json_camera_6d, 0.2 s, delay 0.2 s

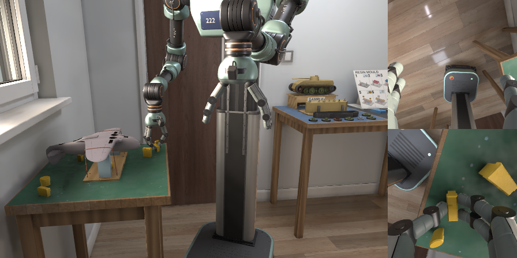R -163 69 1257, 1 96 27, -86 14 -48, 10, tips 0 -14 145, 12 13 147, -12 13 147. L 101 -23 690, 1 96 27, -94 -8 33, 126, tips 0 75 145, 12 -74 147, -12 -74 147. Base. Camera 428, -1 -96 -26
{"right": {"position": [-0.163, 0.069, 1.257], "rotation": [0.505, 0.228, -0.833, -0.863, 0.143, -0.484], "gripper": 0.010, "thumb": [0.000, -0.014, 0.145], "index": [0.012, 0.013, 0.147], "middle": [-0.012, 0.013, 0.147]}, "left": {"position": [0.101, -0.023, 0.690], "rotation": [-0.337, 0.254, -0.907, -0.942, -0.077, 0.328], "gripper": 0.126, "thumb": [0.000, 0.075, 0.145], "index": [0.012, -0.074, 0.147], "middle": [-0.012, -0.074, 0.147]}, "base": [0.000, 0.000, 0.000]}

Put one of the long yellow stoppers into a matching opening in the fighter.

{"right": {"position": [-0.201, 0.013, 1.215], "rotation": [0.387, 0.243, -0.890, -0.922, 0.103, -0.372], "gripper": 0.000, "thumb": [0.000, -0.001, 0.140], "index": [0.012, 0.005, 0.143], "middle": [-0.012, 0.003, 0.143]}, "left": {"position": [0.101, -0.023, 0.690], "rotation": [-0.337, 0.253, -0.907, -0.942, -0.077, 0.328], "gripper": 0.126, "thumb": [0.000, 0.075, 0.145], "index": [0.012, -0.074, 0.147], "middle": [-0.012, -0.074, 0.147]}, "base": [0.000, 0.000, 0.000]}
